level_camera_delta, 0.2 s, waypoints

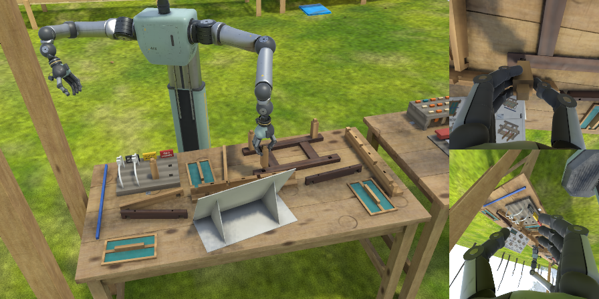R -835 871 1766, 41 82 -40, 32 29 90, 49, tips 0 -34 145, 23 33 146, 0 33 146, -23 33 146. L 130 1096 1495, 0 100 0, 97 0 23, 26, tips 0 21 145, 23 -12 144, 0 -23 147, -23 -21 146. Base. Camera 1251, -3 59 81, 100 6 0

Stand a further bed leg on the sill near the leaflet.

R500500500500500500501t500500500i500500500m500500500r500500500 L499503500500501500485t500485495i500500500m500517495r500513496 B500500500
